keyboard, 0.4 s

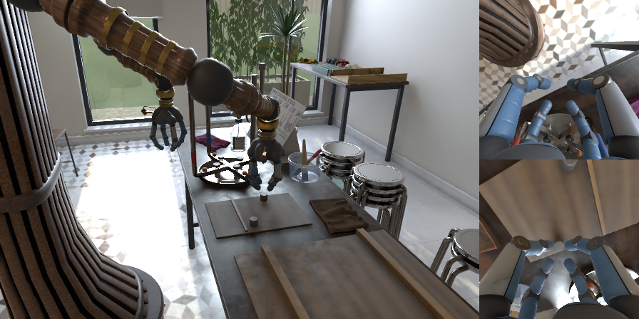R 96 608 1163, -1 100 0, -59 0 80, 39, tips 0 -30 179, 30 0 179, 0 29 178, -30 0 179. L -304 576 1463, 0 100 0, -51 0 86, 51, tips 0 36 179, 36 0 178, 1 -36 179, -36 0 179. Base. Camera 685, 0 40 92, 100 -1 0

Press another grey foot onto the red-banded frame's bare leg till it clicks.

R> f3
